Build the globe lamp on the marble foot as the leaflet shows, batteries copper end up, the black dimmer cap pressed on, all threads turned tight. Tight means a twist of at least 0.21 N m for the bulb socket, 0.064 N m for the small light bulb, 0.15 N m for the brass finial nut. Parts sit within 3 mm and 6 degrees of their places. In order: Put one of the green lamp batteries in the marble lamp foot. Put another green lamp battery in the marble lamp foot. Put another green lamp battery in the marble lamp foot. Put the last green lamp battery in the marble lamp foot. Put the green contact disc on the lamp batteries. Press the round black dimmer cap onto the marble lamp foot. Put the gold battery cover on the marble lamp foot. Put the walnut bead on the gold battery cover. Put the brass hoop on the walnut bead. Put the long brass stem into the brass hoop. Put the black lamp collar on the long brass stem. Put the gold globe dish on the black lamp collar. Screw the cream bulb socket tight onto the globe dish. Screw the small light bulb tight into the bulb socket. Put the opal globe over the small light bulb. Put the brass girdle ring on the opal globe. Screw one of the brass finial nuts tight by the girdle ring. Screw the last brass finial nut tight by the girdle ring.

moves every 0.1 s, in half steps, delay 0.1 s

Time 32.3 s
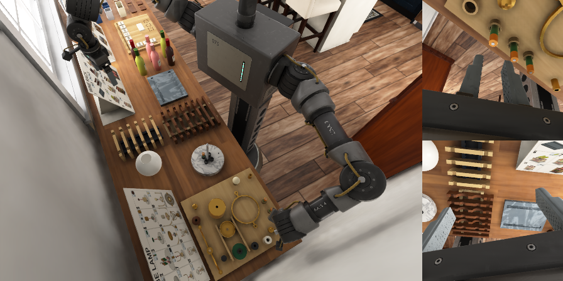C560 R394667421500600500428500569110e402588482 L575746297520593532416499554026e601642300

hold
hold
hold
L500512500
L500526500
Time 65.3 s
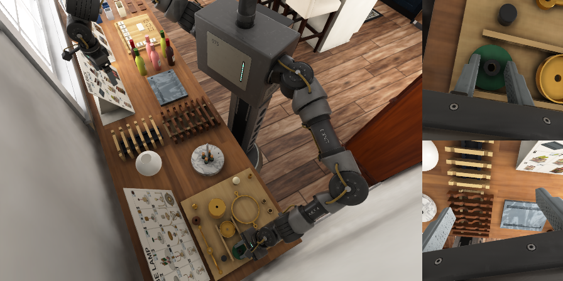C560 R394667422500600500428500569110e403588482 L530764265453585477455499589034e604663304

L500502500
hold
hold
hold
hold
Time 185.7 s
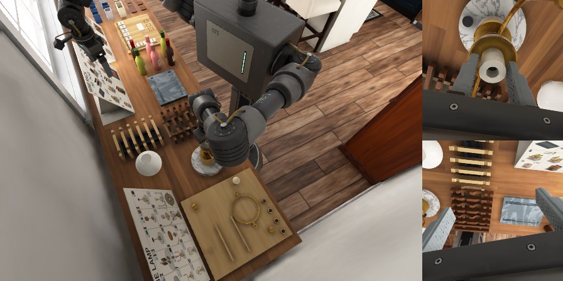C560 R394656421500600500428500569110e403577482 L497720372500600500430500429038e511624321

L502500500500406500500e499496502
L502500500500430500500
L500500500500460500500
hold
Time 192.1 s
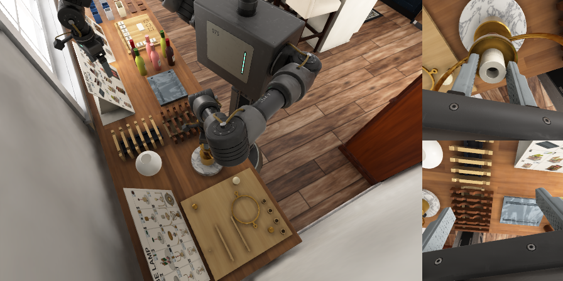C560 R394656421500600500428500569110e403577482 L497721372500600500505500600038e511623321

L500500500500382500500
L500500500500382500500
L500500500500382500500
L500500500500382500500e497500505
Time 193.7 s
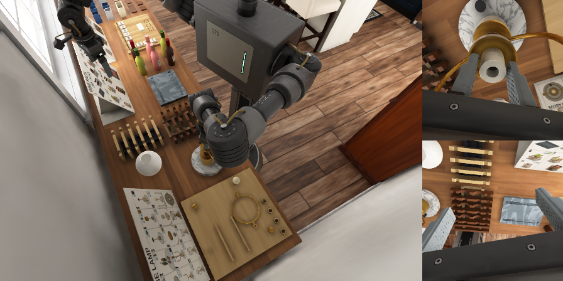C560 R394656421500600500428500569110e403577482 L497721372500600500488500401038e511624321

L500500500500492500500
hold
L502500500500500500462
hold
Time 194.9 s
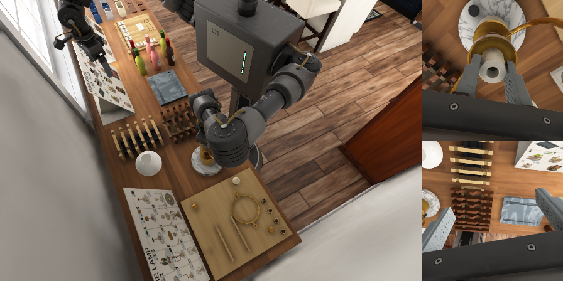C560 R394656421500600500428500569110e403577482 L497721372500600500449500414031e511625321

L500500500500618498500e497496503
L500500500500616498500
L500500500500618498500
L500500500500618498500
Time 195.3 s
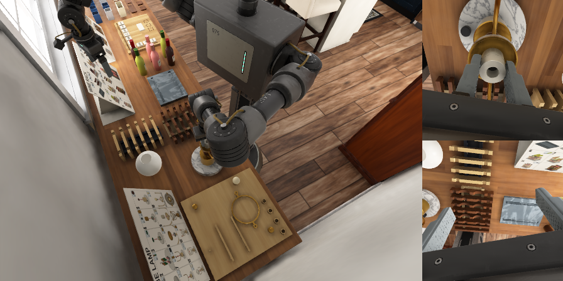C560 R394656421500600500428500569110e403577482 L497721372500600500403500477031e511624321

L500500500500618498500e497494503
L500500500500618498500
L500500500500606498500
L500500500500584498500
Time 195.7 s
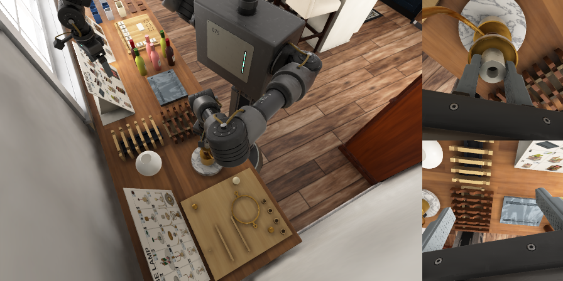C560 R394656421500600500428500569110e403576482 L497721372500600500416500554031e511624321

L500500500500560498500
L500500500500542498500
L500500500500538498500
L500500500500544498500e495492505
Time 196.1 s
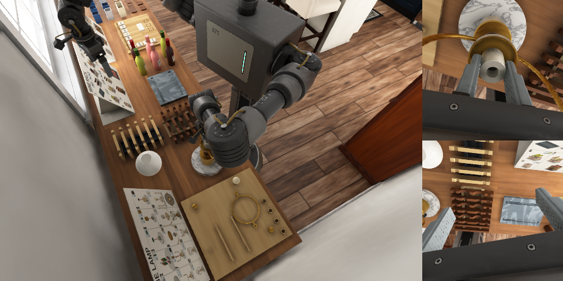C560 R394656421500600500428500569110e403576482 L497721372500600500443500582031e512624320

L500500500500552498500
L500500500498554500500
L500500500498554500500
L500500500498556500500
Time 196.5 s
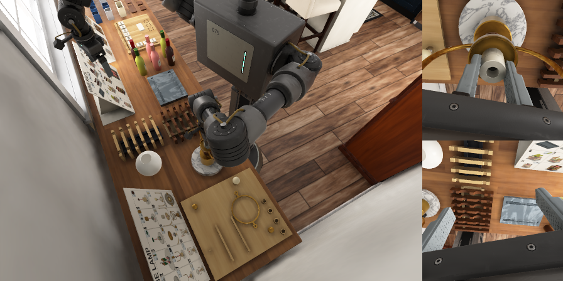C560 R394656421500600500428500569110e403576482 L497721372500600500475500597031e511623321

L500500500498548500500
L500500500498536500500
L500500500500494500500
hold
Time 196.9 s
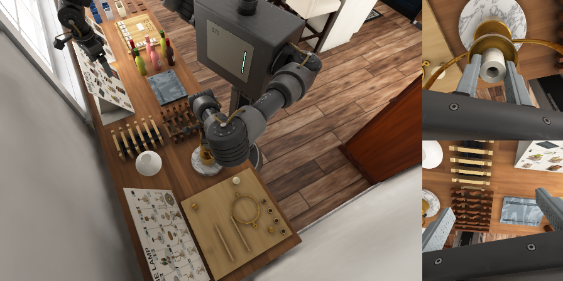C560 R394656421500600500428500569110e403576482 L497721372500600500502500600031e511623321

hold
hold
hold
L500500500500498500510
L500500500500498500507
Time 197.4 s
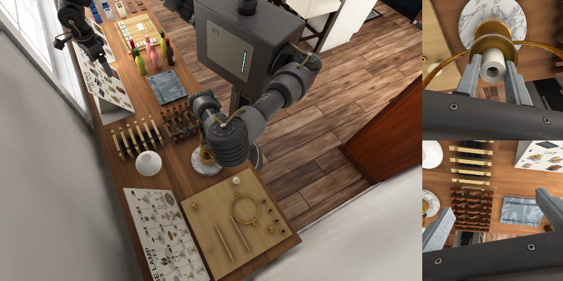C560 R394656421500600500428500569110e403576482 L497721372500600500494500600031e511624321

hold
hold
L500498500
L502488500
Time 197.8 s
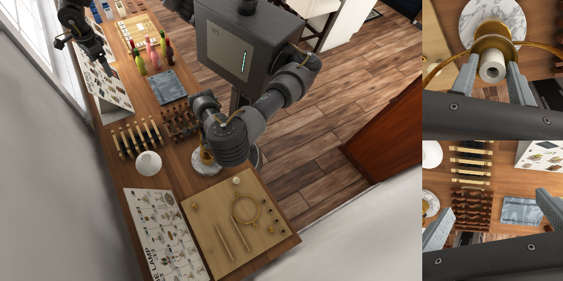C560 R394656421500600500428500569110e403576482 L497721372500600500493500600038e511624321

L502472500
L500446492500496500500
L500428482500490500509
L498428459500478500500
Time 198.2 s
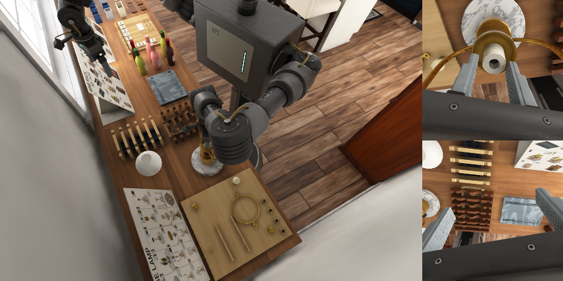C560 R394656421500600500428500569110e403576482 L497716372500600500492500600038e513619320

L497442439500468500500
L497462427500462500500e566464465
L496478425500462500500e560478469
L497486427500460500500e558488469
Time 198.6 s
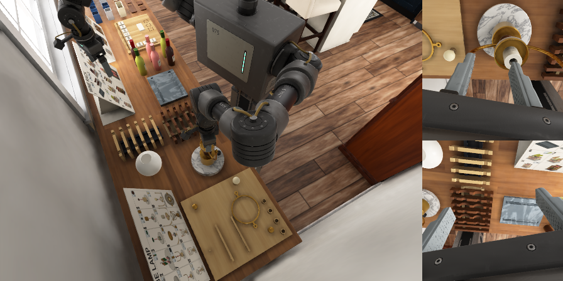C560 R394656421500600500428500569110e403576482 L496703360500600500470500596047e524608314

L498488431500460500500e555494472
L501494438500462500500e550498476
L507500445500462500500
L513506452500462500500
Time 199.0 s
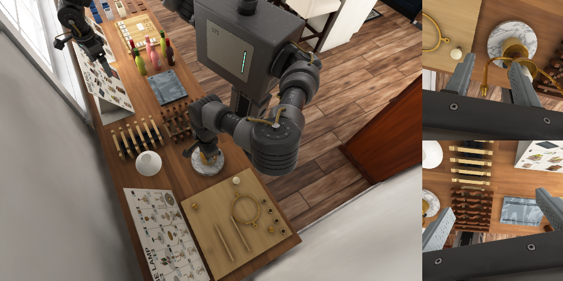C560 R394656422500600500428500569110e403576482 L496702346500600500446500584047e535606309

L517512459500460500500
L523520468500460500500
L527526475500460500500
L533534484500462498500
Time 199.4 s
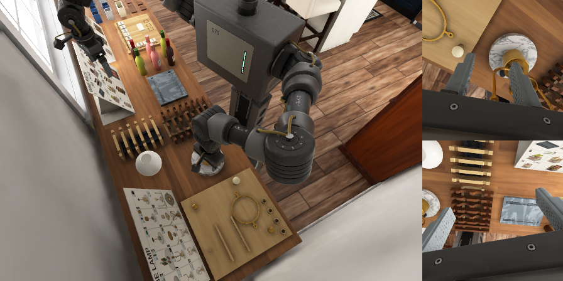C560 R394656421500600500428500569110e403576482 L499704338500600501425499566047e542609305

L537540491498462499500
L543548500498462500500
L546550503500462500500
L549554509500462500500e525540486
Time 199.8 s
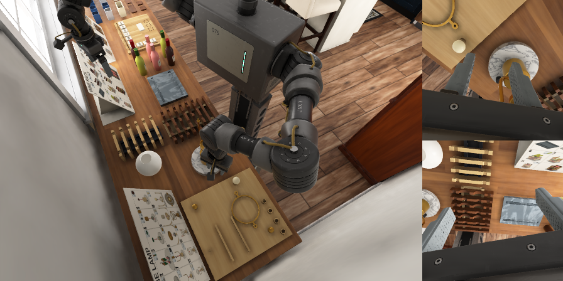C560 R394656421500600500428500569110e403576482 L507713337500600500410500544047e547616302

L549554509500460500500e520542491
L550556511500460500500e524546490
L549556509500462500500e525550492
L550556511500462500500e527550491
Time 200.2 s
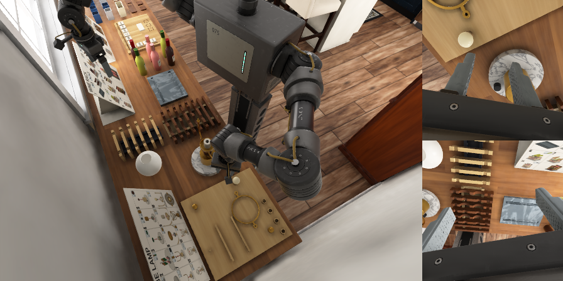C560 R394656421500600500428500569110e403576482 L517724338500600500402500518047e552625299

L550554511500462500500e529548493
L549552509500462500500
L547552509500464500500
L539550507500470500500
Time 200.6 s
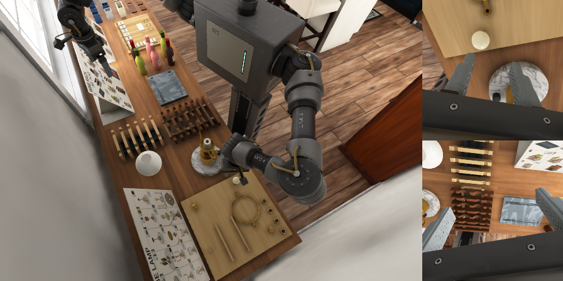C560 R394656421500600500428500569110e403576482 L526735340500600500400500492047e558634298

L528546506500478500500
L515538503500488500500
L507528502500494500500
hold
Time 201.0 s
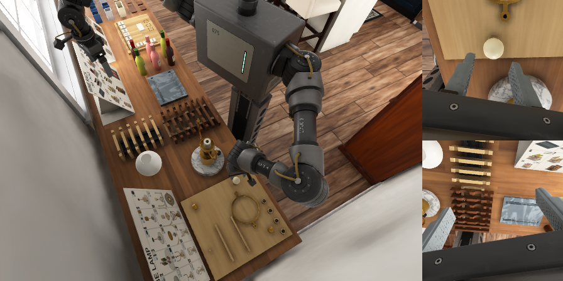C560 R394656421500600500428500569110e403577482 L531743341500600500402500478047e563643298

L500504500
L500500500
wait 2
L500508500
L500520500
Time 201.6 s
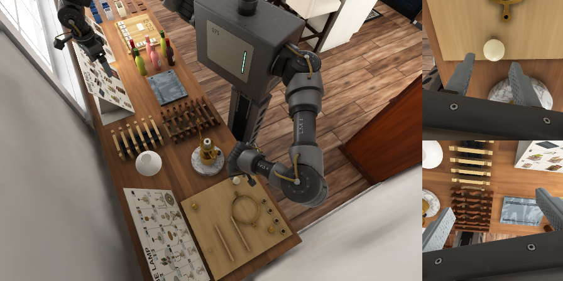C560 R394656421500600500428500569110e403577482 L531745341500600500402500478047e563644298

L500536498500502500500
L498548499
L498552499e499534506
L500546500e499530506
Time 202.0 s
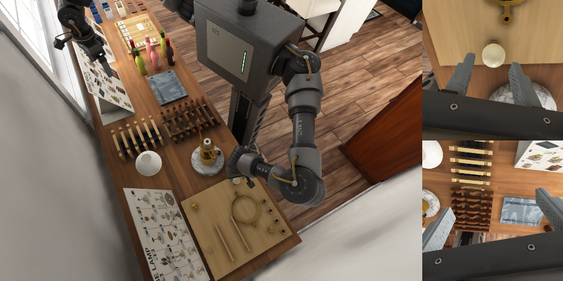C560 R394656421500600500428500569110e403577482 L531751341500600500402500479047e563649299

L500532500e501520504
L500520502
L498510500
hold
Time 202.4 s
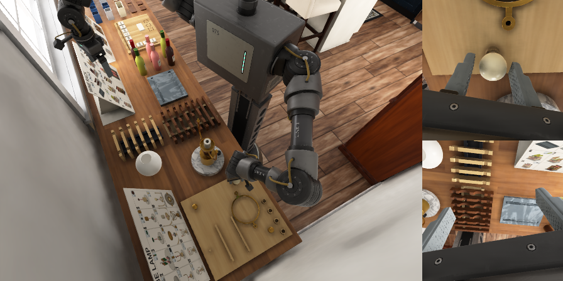C560 R394656421500600500428500569110e403576482 L531758341500600500402500479047e563654300

hold
L500500500500500500484
hold
hold
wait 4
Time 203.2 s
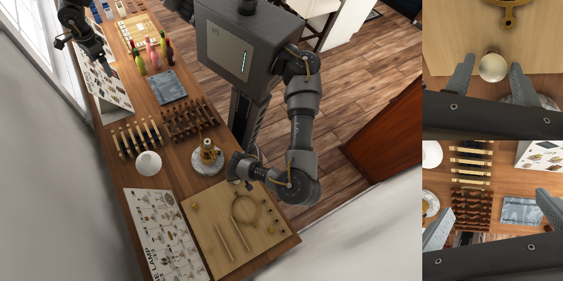C560 R394656421500600500428500569110e403576482 L531759341500600500402500479047e563655300

hold
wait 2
L502488500500500500496
L502474500
L500452500
